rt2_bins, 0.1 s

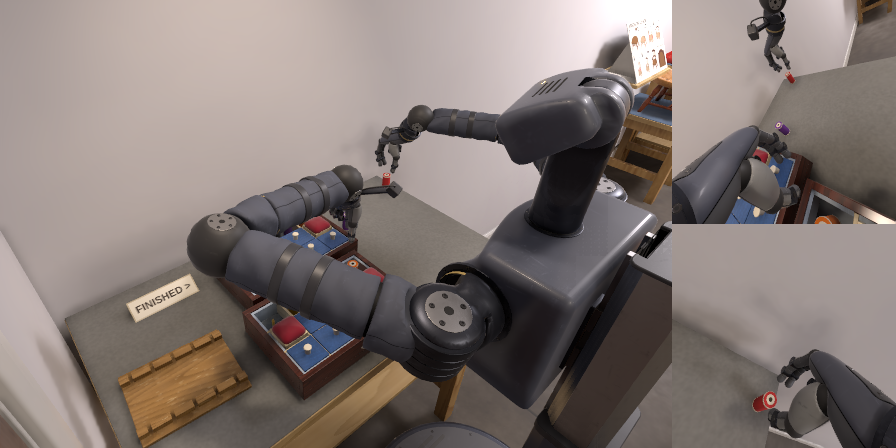R 687 -346 86, 0 0 -100, 99 -15 0, 38, tips 15 20 125, 24 73 126, 6 74 125, -10 40 66, -22 39 60. L 478 2 124, -2 0 -100, -74 67 2, 39, tips 15 -20 125, 24 -73 126, 7 -74 126, -10 -40 63, -21 -39 59. Base. Camera -129 578 776, 60 -52 -60, -65 -76 0

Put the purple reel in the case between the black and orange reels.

0 128 128 128 128 128 128 154 128 128 128 128 128 128 128 128 128 128 128 128 128 128 128 142 117 127 128 128 134 152 128 128 128 128 128 128 128 128 128 128 128 129 128 128 128 128 128 128
